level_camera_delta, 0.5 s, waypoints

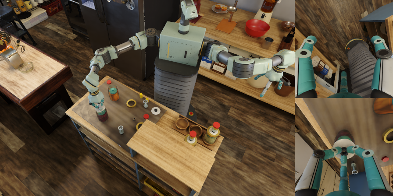R -335 1065 765, 0 100 0, 100 0 1, 15, tips 0 -15 146, 15 8 146, -13 7 146. L 731 940 818, 0 100 0, -58 0 -82, 142, tips 0 82 147, 71 -41 147, -71 -41 147. Base. Camera 1221, -1 79 62, 100 1 0

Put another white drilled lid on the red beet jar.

R500514499500500500485t500512495i485490491m515492492 L500500500500500500500 B500500500
